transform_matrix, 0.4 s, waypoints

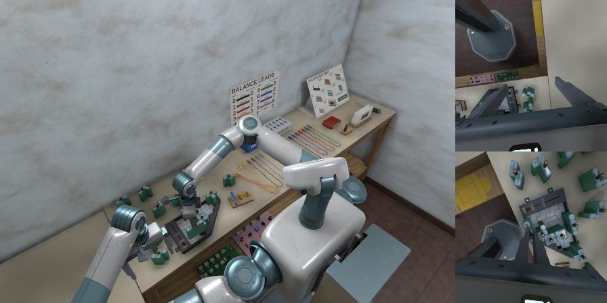R 449 205 152, 0 0 -100, 86 -50 0, 11. L 343 421 256, 0 0 -100, 0 100 0, 128. Base. Camera -139 413 1093, 61 -43 -66, -60 -80 -5
right matrix: 0.502 0.865 0.001 0.449 0.865 -0.502 -0.001 0.205 0.000 0.001 -1.000 0.152; gripper: 0.011
left matrix: -1.000 -0.001 -0.002 0.343 -0.001 1.000 -0.001 0.421 0.002 -0.001 -1.000 0.256; gripper: 0.128
base: 0.000 0.000 0.000

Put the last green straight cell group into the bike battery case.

right matrix: 0.506 0.863 0.002 0.450 0.863 -0.506 0.000 0.206 0.001 0.002 -1.000 0.097; gripper: 0.000
left matrix: -1.000 -0.001 -0.001 0.343 -0.001 1.000 0.000 0.421 0.001 0.000 -1.000 0.256
